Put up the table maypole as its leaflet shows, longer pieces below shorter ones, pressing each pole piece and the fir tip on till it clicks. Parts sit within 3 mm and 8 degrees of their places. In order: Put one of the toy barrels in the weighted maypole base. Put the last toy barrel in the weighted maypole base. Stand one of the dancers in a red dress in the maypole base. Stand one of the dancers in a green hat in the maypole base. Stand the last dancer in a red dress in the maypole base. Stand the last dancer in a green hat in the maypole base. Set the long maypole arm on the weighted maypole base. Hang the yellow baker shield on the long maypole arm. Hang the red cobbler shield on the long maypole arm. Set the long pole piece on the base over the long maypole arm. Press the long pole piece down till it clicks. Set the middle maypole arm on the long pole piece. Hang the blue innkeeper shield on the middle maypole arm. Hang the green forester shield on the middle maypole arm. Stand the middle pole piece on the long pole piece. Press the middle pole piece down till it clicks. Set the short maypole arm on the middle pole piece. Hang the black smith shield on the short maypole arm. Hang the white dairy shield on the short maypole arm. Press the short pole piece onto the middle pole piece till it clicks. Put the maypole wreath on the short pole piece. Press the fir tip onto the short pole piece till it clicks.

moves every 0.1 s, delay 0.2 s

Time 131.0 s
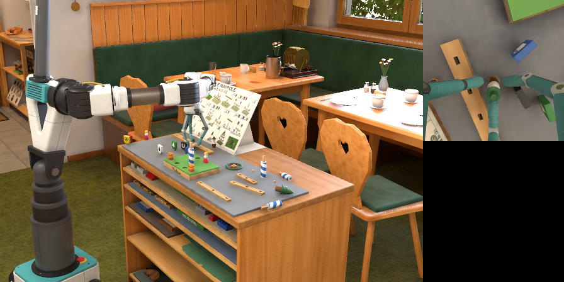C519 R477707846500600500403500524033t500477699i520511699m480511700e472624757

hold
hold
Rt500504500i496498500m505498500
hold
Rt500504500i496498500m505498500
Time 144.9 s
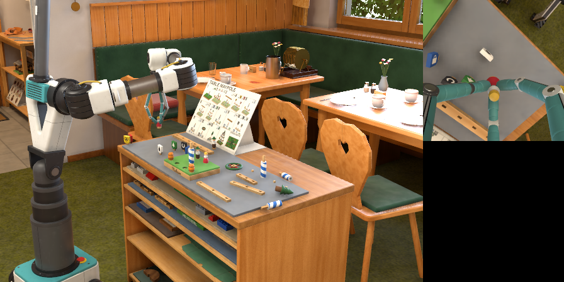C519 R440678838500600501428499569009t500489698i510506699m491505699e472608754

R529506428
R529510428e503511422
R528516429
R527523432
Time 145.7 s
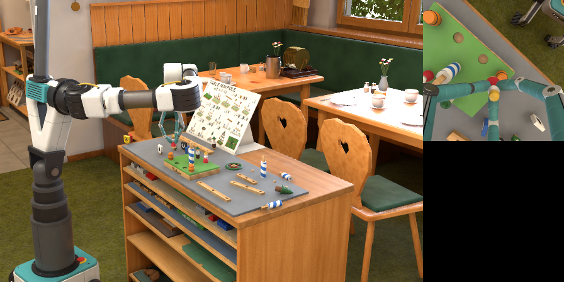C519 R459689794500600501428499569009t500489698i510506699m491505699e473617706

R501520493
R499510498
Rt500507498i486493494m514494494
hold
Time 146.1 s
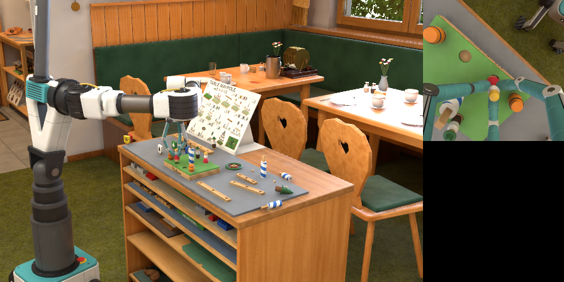C519 R461698790500600500428500569009t500489698i510506699m491505699e472620702

R499499500
hold
R499500500
R500502501501500501500
R500503501502500502500
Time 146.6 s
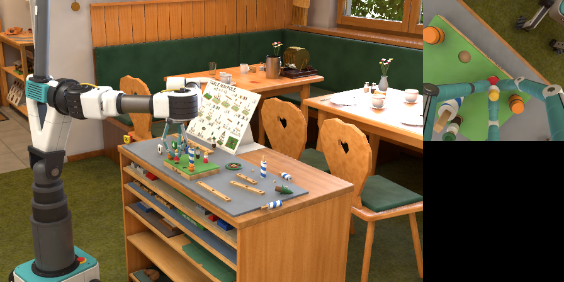C519 R461699789500600500428500569009t500488698i510506699m491505699e472621702

R500503501
R499503500
R498503501
R498504500
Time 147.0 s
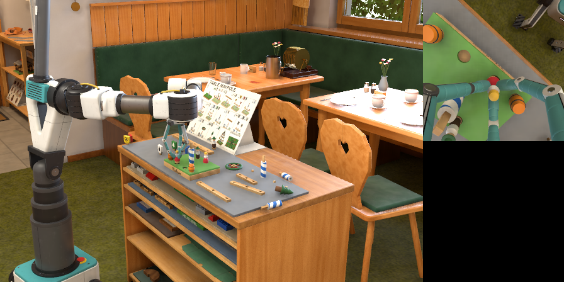C519 R461700790498600502428497569009t500488698i510506699m491505699e472621701

R498505500
R498504500
hold
R499500500
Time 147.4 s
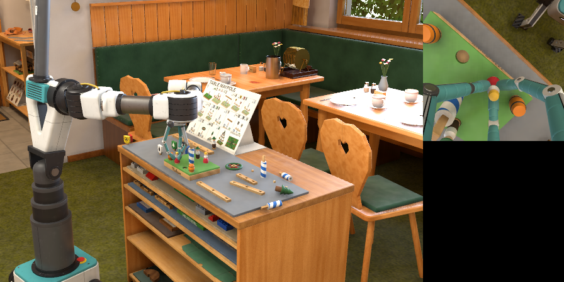C519 R461702790498600502428497569009t500488698i510506699m491505699e472622701

hold
R499499500
hold
Rt500505499i490495496m510495496
Rt500502500i496498499m503498499
Rt500499500i501500500m499500500
Ri501501500m499501500
Rt500498500i501501500m499501500
Rt500498500i502501500m498501500
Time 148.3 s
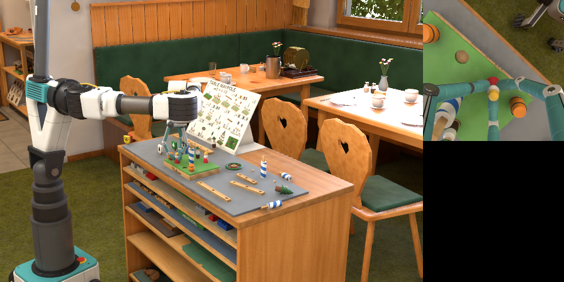C519 R461702790498600502428497569013t500487699i511507699m489506699e472622701

Rt500494500i506504500m494504500
Rt500492500i508505500m492505500
Rt500494501
Rt500497501
hold
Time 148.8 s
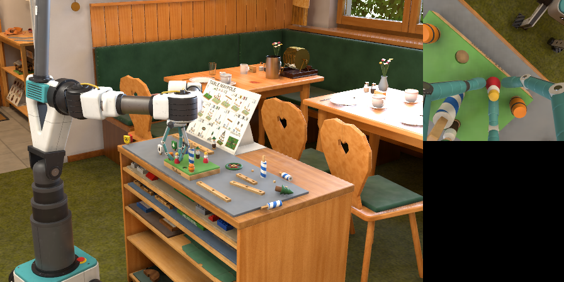C519 R461702790498600502428497569030t500479699i519511699m481511699e472622701

hold
R499498500
hold
R499496500
R498488500
R498476500t500499500
R498459500e498486496
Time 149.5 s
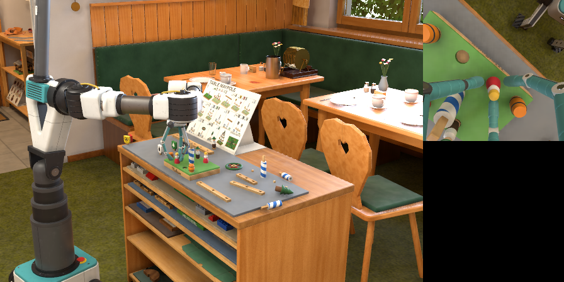C519 R461701790498600502428497569032t500478700i520512699m481511699e472622701

R500446503
R509447518500503500500
R520457535499506500500
R531474553499508500500
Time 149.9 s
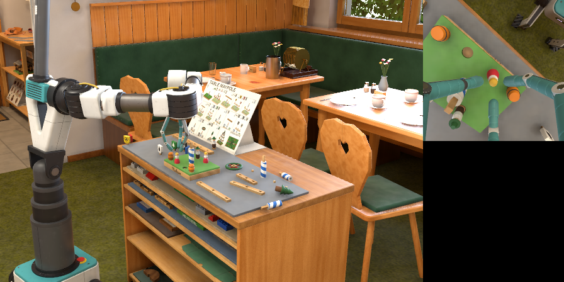C519 R462687791498600502428497570033t500477700i520512699m481511699e472617702

R537487563499509500500
R539497567499510499500e508494565
R540503568500510498500e504494565
R541507568500510498500
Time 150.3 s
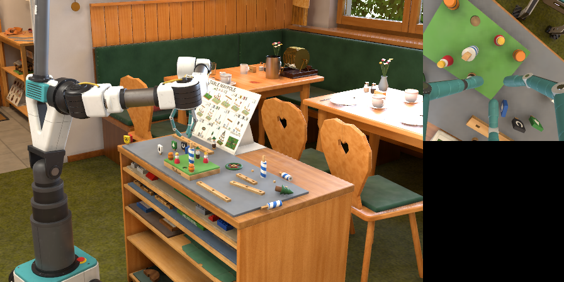C519 R473681810497600501436498576033t500477700i520512699m481511699e475614721

R541509568500510498500
R540512568500510498500
R540517567500510498500
R537520563501510498500
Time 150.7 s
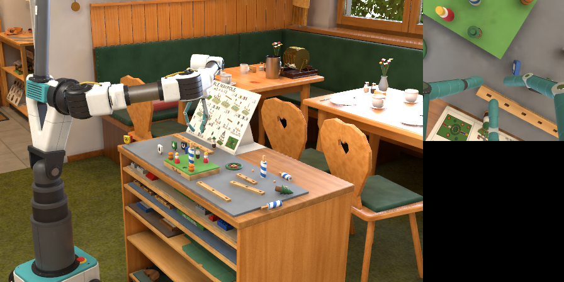C519 R487684832498600500445499583033t500477700i520512699m481511699e474613744

R533524555501509498500
R524525540501508498500
R515525525
R507517512500503498500
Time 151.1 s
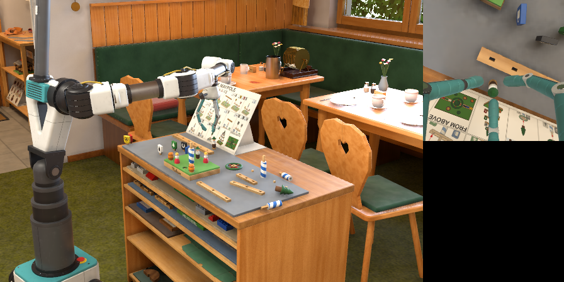C519 R498691851498600500454499589033t500477700i520512699m481511699e469617767

hold
R500502501
hold
hold
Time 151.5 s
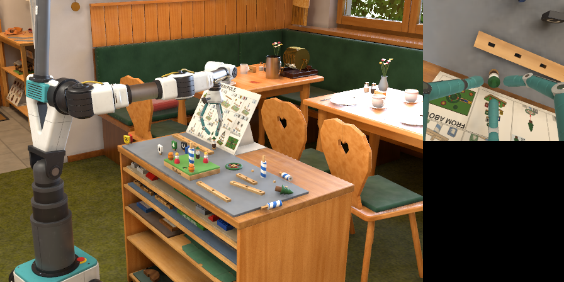C519 R501695854500600500456500590033t500477700i520512699m481511699e467620771

hold
R498501499500490500500
R498505499500482500500
R498516499500483500500
R498525499
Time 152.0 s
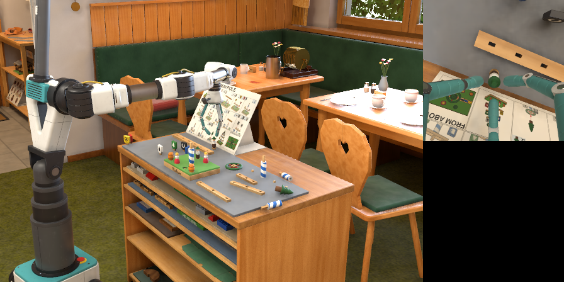C519 R501696854500600500451500587033t500477700i520512699m481511699e467620771

R498530499
R499528500
R498520499
hold
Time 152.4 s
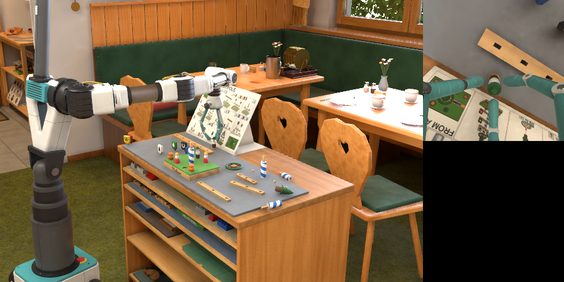C519 R501704854500600500441500581033t500477700i520512699m481511699e467625771

hold
hold
hold
hold
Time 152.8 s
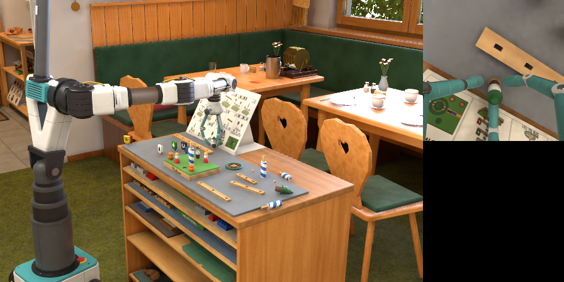C519 R501708854500600500441500581033t500477700i520512699m481511699e467626771

hold
R498498500
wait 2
Rt500505500i496498500m504498500
hold
Rt500505500i496498500m504498500
Rt500505500i496497500m504498500
Rt500505500m504498500
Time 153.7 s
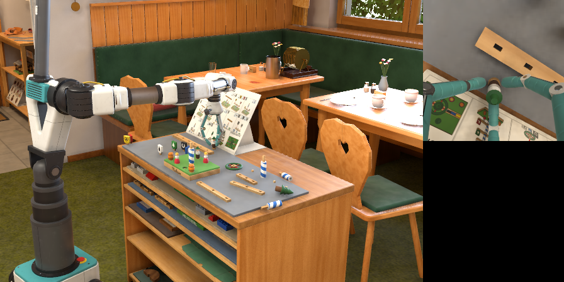C519 R500708854500600500441500581024t500482700i516510699m484509699e467626771

Rt500505500i496498500m504498500
Rt500505500i496498500m504497500
Rt500501500i499499500m501499500
Rt500505498i494496498m506496498
Rt500509496i489493495m511493495
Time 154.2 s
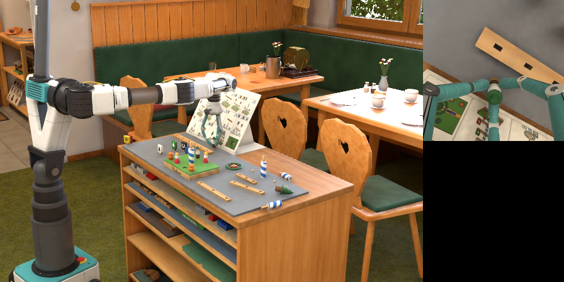C519 R500708854500600500441500581015t500487700i513508700m488508700e467626771

Rt500511496i486492494m514492494
hold
hold
hold
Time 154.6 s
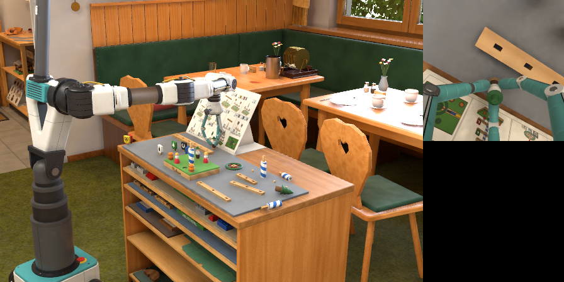C519 R500708854500600500441500581013t500488699i512507699m489507699e467626771

R498487499
R498474499501499499500
R497455499
R493441497500498500500
R480435489500496500500
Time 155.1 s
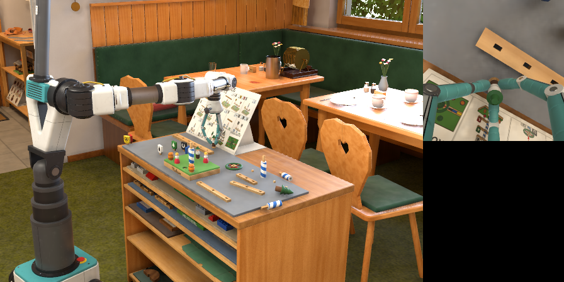C519 R500704854500600500441500581013t500488699i512507699m489507699e468623770

R465438481500493500500
R449455470500491500500e513475458
R438472462499489500500
R431488456499488501500
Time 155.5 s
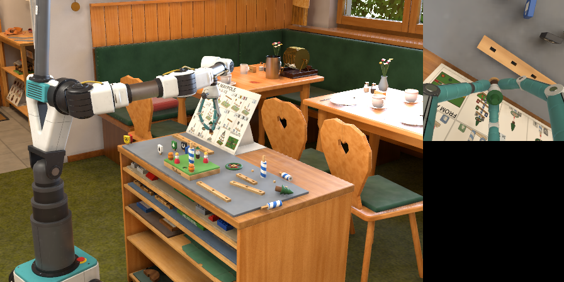C519 R494684850501600501437500578013t500488699i512507699m489507699e470613761

R431495451499488501500
R437498443499488501500
R447499435499488501500
R464500427499487501500
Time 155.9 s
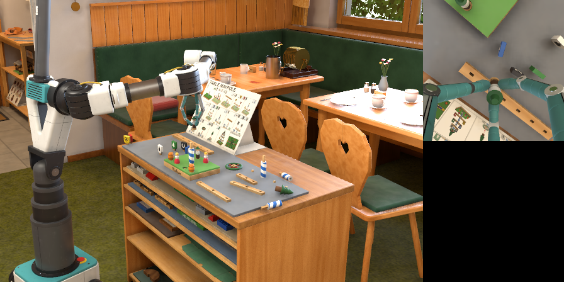C519 R473680836501600501427500569013t500488699i512507699m489507699e474610744

R480500421499487501500e501507424
R497500418499487501500e496509418
R508501417499488501500e490512417
R516506419499488501500e484514416
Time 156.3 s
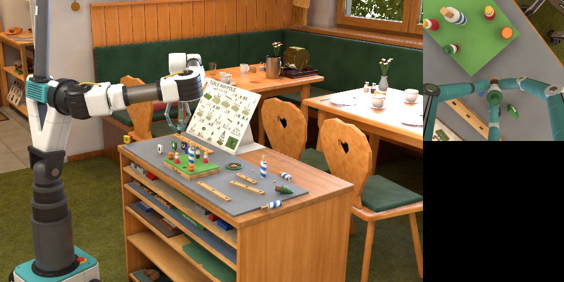C519 R462680812501600501418501558013t500488699i512507699m489507699e475612721

R518514423499488501500e479518421
R516529437499490501500
R512543453499492500500
R507546472
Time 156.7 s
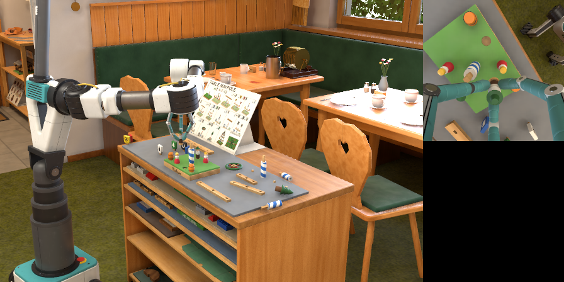C519 R467682786500600501411500546013t500488699i512507699m489507699e469617695

R503539486499497499500
R500524494
R499512498
hold
